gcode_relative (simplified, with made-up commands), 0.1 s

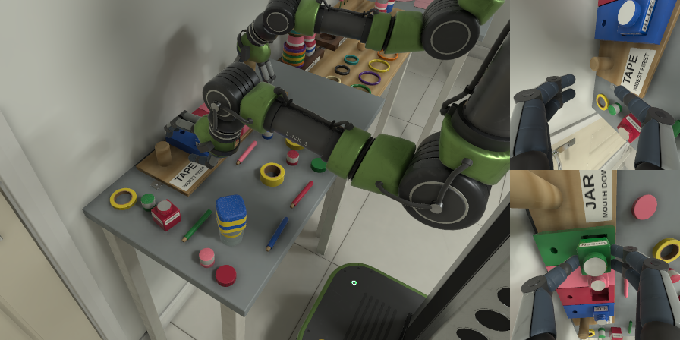R 593 -98 90, 0 0 -100, -100 -1 0, 39, tips 0 -28 145, 12 28 147, -12 28 147. L 570 209 127, 79 -4 -61, -61 -3 -79, 55, tips 0 37 145, 12 -36 147, -12 -36 147. Base. Camera 135 650 689, 35 -59 -72, -84 -53 3

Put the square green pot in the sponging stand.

T1 G91 G1 X0.0 Y0.0 Z0.0 A0.0 B0.0 C0.0 S24.0
T2 G91 G1 X-2.5 Y10.5 Z-0.7 A6.1 B1.6 C-7.8 S55.4
